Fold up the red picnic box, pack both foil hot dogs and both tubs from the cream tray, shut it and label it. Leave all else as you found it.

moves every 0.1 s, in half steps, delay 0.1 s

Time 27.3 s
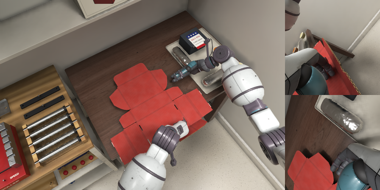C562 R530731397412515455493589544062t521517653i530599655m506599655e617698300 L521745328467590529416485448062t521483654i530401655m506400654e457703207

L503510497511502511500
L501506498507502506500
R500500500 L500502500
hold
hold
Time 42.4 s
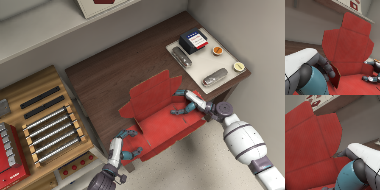C562 R525747363411542483466463586046t531528652i530595655m506593654e623713249 L480734312565562543536524410052t521478653i530406655m506406655e417674163

L498486462519520522500m500499500
L500488463521518522500t500501500i500499500
L508494463521518520500t500501500i500499500m500499500
L511500459521518522500t500501500
L516504463521518522500t500502500i500499500m500499500
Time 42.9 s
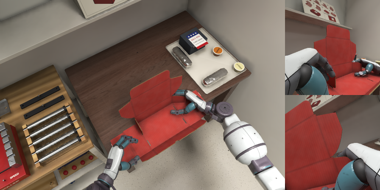C562 R525747363411542483466463586046t531528652i530595655m506593654e623714249 L480731302559567545514547413054t521479653i530405655m506404655e416670154

L519508466519518522500i500499500
L523510467520518520500i500499500m500499500
L525510469521518520500i500499500m500499500
L529512470521518522500t500501500i500498500m500498500
L531512477519518522500i500499500m500499500
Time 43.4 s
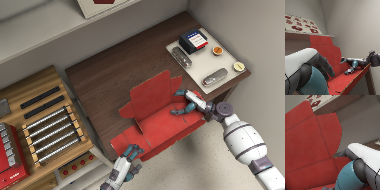C562 R525747363411542483466463586046t531528652i530595655m506593654e623714249 L485733292553569549489563423057t521481653i530403655m506403655e419670148

L536512491519518522500t500502500i500499500m500499500
L539510502521518522500i500499500
L538508512521518522500m500499500
L534506521518518519500i500499500
L527504538511512511500
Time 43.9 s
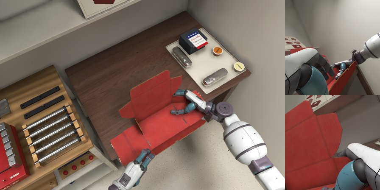C562 R525747363411542483466463586046t531528652i530595655m506593654e622714249 L494736290546570555463571440060t521483653i530402654m506402655e421674150

L518500548
L496484547500504500500
L472470542498504499500
L472464544498508499500
L485464550500510500500
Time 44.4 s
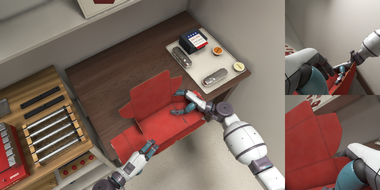C562 R525747363411542483466463586046t531528652i530595655m506593654e622714249 L496733301546569555455572447062t522483654i530401654m506401655e418675162

L501466556500512500500
L518474557498512499500
L534482552500512500500
L544492543500512500500
L553502533500512500500t500498499
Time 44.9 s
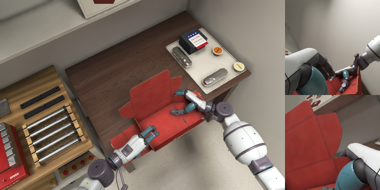C562 R525747363411542483466463586046t531528652i530595655m506593654e622714249 L498725315552569550450572452063t521484654i530401654m506401655e412670180

L558508522500510500500
L558518507500510500500
L552522497500508500500t500499500
L533518494
L513506499500502500500
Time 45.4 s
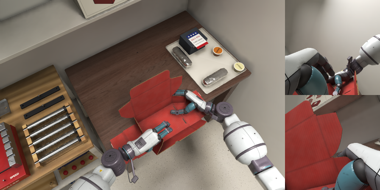C562 R525747363411542483466463586046t531528652i530595655m506593654e622714249 L513728319556569545446572457061t521483653i530401654m506401655e416674192

hold
hold
Lt501500501
L500502500
Lt501501501
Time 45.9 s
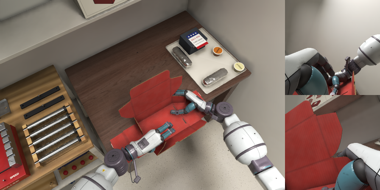C562 R525747363411542483466463586046t531528652i530595655m506593654e622714249 L514729318557569545445572457061t521482653i530401654m506401655e416674193

L500504500
hold
Lt500501500
hold
Lt500501499
L482494499500498500500
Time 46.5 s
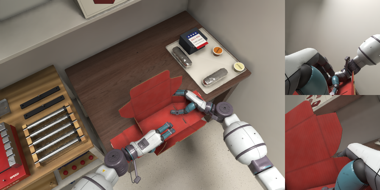C562 R525747363411542483466463586046t531528652i530595655m506593654e622714249 L514729318557569545445572457061t521483654i530401654m506401655e416674193

L451484497500494500500
L425478492500490500500
L421476487500488500500
L424482473500490500500
L432488459500490500500
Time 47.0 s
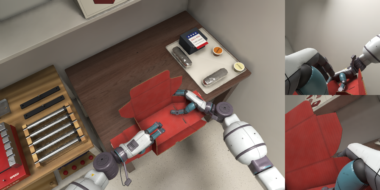C562 R525747363411542483466463586046t531528652i530595655m506593654e622714249 L501725317553570548448572454062t521484653i530401654m506401655e412670185

L436500444499494496500t500501500i500498500m500498499
L435516435501498490500
L431528434501500488500t500502500i500497500m500497500
L429532431504498486500
L431532432506494487500t500503500i500498500m500498500
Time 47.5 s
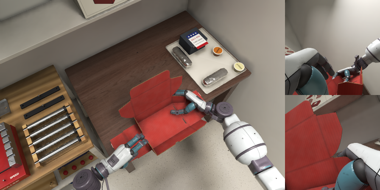C562 R525747363411542483466463586045t531528652i530595655m506593654e622714249 L483726302555567550454574452065t521484653i530399654m506399654e410666166

L434538430507492489500
L439544434508492492500t500503500i500498500m500498500
L445554436508490494500i500498500m500498500
L453570442510488494500t500502500i500497500m500498500
L464582449509488496500t500502500m500498500
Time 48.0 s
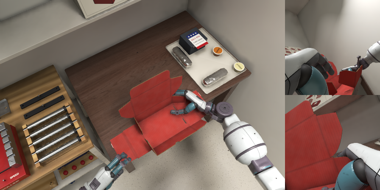C562 R525747363411542483466463586046t531528652i530595655m506593654e622714249 L466736284556558558464581454071t521488653i530396654m506396654e415666150

L475592462509488498500t500502500i500498500m500498500
L483598477507486498500t500503500i500498500m500497500
L490602497506486500500i500498500
L497600518506486502500t501503500i500497500m500497500
L502576525506490502500i500498500
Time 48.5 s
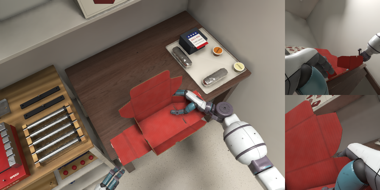C562 R525747363411542483466463586045t531528652i530595655m506593654e622714249 L459759276551552569471586457078t521491653i530393655m506393654e427679148

L504540516502494501500
L500512506
hold
hold
hold
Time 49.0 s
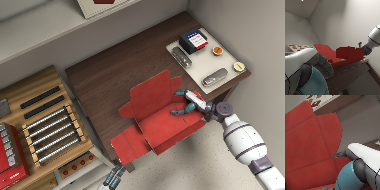C562 R525747363411542483466463586046t531528652i530595655m506593654e622714249 L459769279547550573473587458082t522493653i530391655m506391654e433687153

Rt490493501i500499500m500501500 L510502515
R499510496 L521500528500502500500
R499512496t490490501i500502500m500505500 L528500534500504500500
R499514496t490493501i500499500m500502500 L523494531
Rt488487501i500503500m500504500 L512464518498502501500
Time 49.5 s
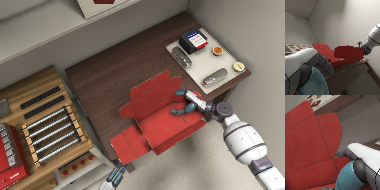C562 R525747363411542483466463586047t532528652i530596655m506595654e622714249 L462769284548550572472587458082t522493653i530391655m506391654e434689156

R500514494t485484501i500503500m500503500 L501428502494498500500
Rt483481501i500503500 L505410497486488496500
Rt481479500i500502500 L521410497481478493500
Rt478477500 L538414504480474489500
Rt476475499 L547420510481472487500
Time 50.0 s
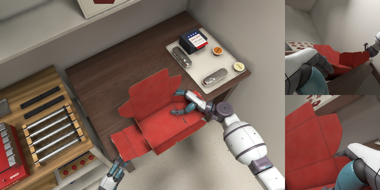C562 R525747363411542483466463586051t532528652i530601655m506599654e622713249 L466752286544556571478583448082t522493653i530391655m506391654e429680145

Rt475473498i500499500 L558432522486472484500
Rt473471497 L568442531493472481500
Rt472470497 L575454537495470480500
Rt471469496i500498500 L578462540495470480500i500498500
Rt486485500i500500499 L576468539494472482500
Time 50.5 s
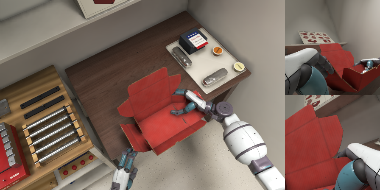C562 R524746363411541483466463587055t528525653i530601655m506599654e623713249 L481735292535559573505577436081t522493653i530392655m506391654e444686132

Rt492495500i500494499m500497499 L574472541494472484500
Rt494507499i500487499m500493499 L560478539494472484500i500498500
Rt493511498i500483499m500491499 L546484535496470484500
Rt491502500i500491500m500496500 L530490541498476491500
Rt490502500i500489499m500493500 L518496555499488502500
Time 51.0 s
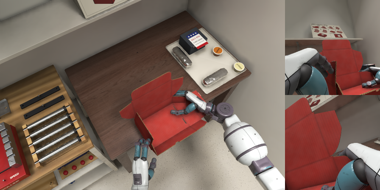C562 R525748362411542482466464586039t532534651i530593654m506593653e623714249 L497729301525558577533570437082t522493653i529390655m506391654e489704130

Rt491496501i500491499 L506500564492502508500i501500500
Rt491494501i500493499m500496500 L498502562481514509500
R497510497t491492501i500495500m500500501 L498502547473522509500i501501500e403508559
Rt491491501i500497500 L502504532469522508500t499498501e401502554
Rt491491501m500502500 L509506521466520510500t499497501e413498553
